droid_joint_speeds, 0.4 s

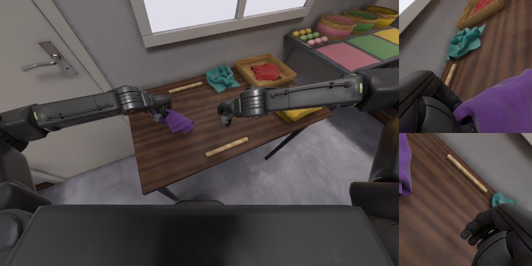R joints 103 45 -118 127 47 -57 79, 463 -99 899, 0 -1 -100, 94 35 -1, 50, tips 13 8 104, 17 71 105, 3 71 105, -10 71 102, -23 72 92. L joints 76 57 -90 122 46 -52 49, 498 135 895, 10 -5 -99, -87 48 -11, 0, tips 13 -31 103, 14 -45 106, 3 -43 105, -11 -39 102, -23 -40 92. Torso joints 680. Base. Head 0 58. Camera 123 0 1336, 53 0 -85, 0 -100 0

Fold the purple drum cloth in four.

[0.00, 0.00, 0.00, 0.00, 0.00, 0.00, 0.00, 0.37, 0.000, 0.000, 0.000, 0.000, 0.000, 0.000, 0.000, 0.000, 0.000, 0.000, 0.000, 0.000, 0.000, 0.000, 0.000, 0.02, 0.00, 0.03, 0.02, 0.00, -0.03, 0.01, 1.00, 0.000, -0.003, 0.000, 0.001, 0.004, 0.001, 0.000, 0.000, 0.000, 0.000, 0.000, 0.000, 0.000, 0.000, 0.000, 0.000, 0.000, 0.000, 0.000, 0.00, 0.00]
